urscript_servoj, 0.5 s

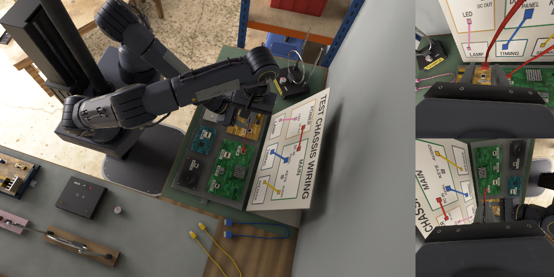R joints -11 52 32 47 -45 99 -57, 585 -73 294, 1 -7 -100, -100 1 -1, 2. L joints -67 62 -50 100 131 -14 78, 575 9 151, 73 16 -66, 0 -97 -24, 44. Torso joints 513. Base. Camera 615 -510 1029, -16 41 -90, 95 31 -3
servoj([-0.1914, 0.9040, 0.5583, 0.8183, -0.7884, 1.7315, -0.9948]) # right
rq_move(250) # right
servoj([-1.1758, 1.0888, -0.8685, 1.7456, 2.2885, -0.2357, 1.3632]) # left
rq_move(154) # left
set_torso([0.513])
set_base([0.000, 0.000, 0.0000])

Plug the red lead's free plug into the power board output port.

servoj([-0.1912, 0.9030, 0.5587, 0.8192, -0.7877, 1.7321, -0.9943]) # right
rq_move(254) # right
servoj([-1.1509, 1.0893, -0.8550, 1.7190, 2.2852, -0.2428, 1.3512]) # left
set_base([0.000, 0.000, 0.0002])
